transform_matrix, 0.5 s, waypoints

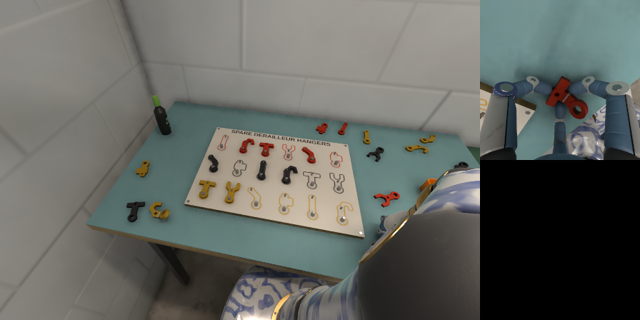R 203 -194 980, 0 0 -100, -99 17 0, 31, tips 0 -22 132, 21 12 132, -21 12 132. Base. Camera 19 151 1509, 67 0 -74, -1 -100 0
matrix: -0.165 -0.986 0.000 0.203 -0.986 0.165 0.001 -0.194 -0.001 0.001 -1.000 0.980; gripper: 0.031; thumb: 0.000 -0.022 0.132; index: 0.021 0.012 0.132; middle: -0.021 0.012 0.132
base: 0.000 0.000 0.000

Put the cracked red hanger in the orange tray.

matrix: -0.165 -0.986 -0.001 0.203 -0.986 0.165 0.001 -0.195 -0.001 0.002 -1.000 0.980; gripper: 0.019; thumb: 0.000 -0.018 0.133; index: 0.014 0.008 0.132; middle: -0.014 0.008 0.132
base: 0.000 -0.001 0.000
